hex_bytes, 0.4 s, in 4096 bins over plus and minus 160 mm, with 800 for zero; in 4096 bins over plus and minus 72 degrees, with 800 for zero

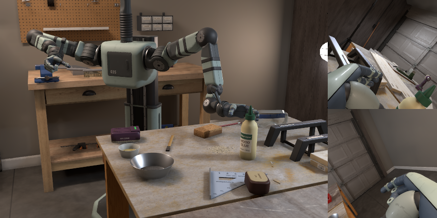R -431 215 1466, 74 26 -62, -64 0 -77, 41, tips 12 2 105, 12 75 106, 5 37 62, -9 34 56. L 296 363 1266, 1 1 -100, -100 1 -1, 81, tips 13 10 103, 18 -89 104, 3 -90 105, -11 -90 102. Camera 495, 0 26 97, 100 0 0

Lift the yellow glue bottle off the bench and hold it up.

8008007FF8008008007EF8008008008008008008008008008008008007D97FB88F800800800000800800800800800800800800800800800800
